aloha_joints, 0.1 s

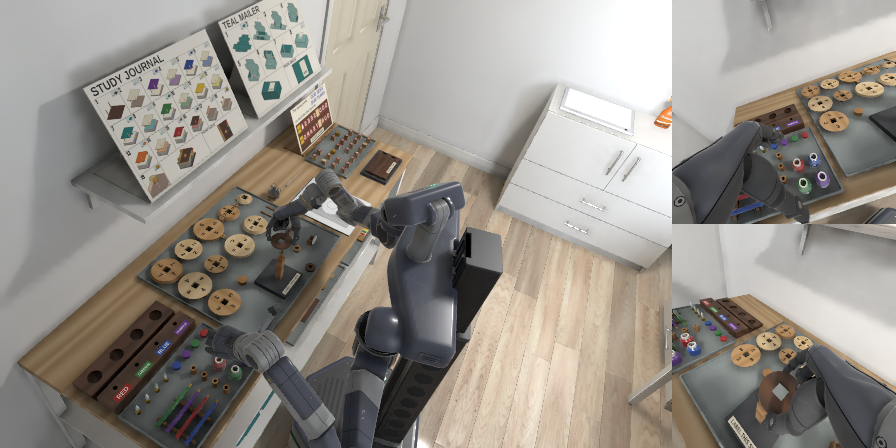R joints 50 60 -44 123 68 -100 48, 423 -141 191, -3 40 -92, 99 13 2, 42, tips 15 8 124, 15 85 125, 6 45 63, -10 43 56, -22 42 51. L joints 84 87 -63 111 101 -75 26, 423 259 208, -6 -34 -94, -98 18 0, 96, tips 15 12 123, 21 -106 124, 4 -106 125, -13 -107 122, -28 -104 102. Torso joints 475. Base. Camera 206 867 1321, 4 -71 -70, -97 -21 15
[1.459, 1.514, -1.106, 1.944, 1.764, -1.305, 0.449, 1.00, 0.015, 0.012, 0.123, 0.021, -0.106, 0.124, 0.004, -0.106, 0.125, -0.013, -0.107, 0.122, -0.028, -0.104, 0.102, 0.874, 1.054, -0.771, 2.138, 1.179, -1.745, 0.840, 0.44, 0.015, 0.008, 0.124, 0.015, 0.085, 0.125, 0.006, 0.045, 0.063, -0.010, 0.043, 0.056, -0.022, 0.042, 0.051, 0.475, 0.000, 0.000, 0.000]

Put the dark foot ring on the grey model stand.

[1.459, 1.514, -1.105, 1.944, 1.765, -1.305, 0.450, 1.00, 0.015, 0.012, 0.123, 0.021, -0.106, 0.124, 0.004, -0.106, 0.125, -0.013, -0.107, 0.122, -0.028, -0.104, 0.102, 0.861, 1.026, -0.825, 2.182, 1.134, -1.725, 0.888, 0.28, 0.016, 0.022, 0.123, 0.016, 0.071, 0.124, 0.006, 0.044, 0.063, -0.010, 0.043, 0.056, -0.021, 0.041, 0.052, 0.475, 0.000, 0.000, 0.000]
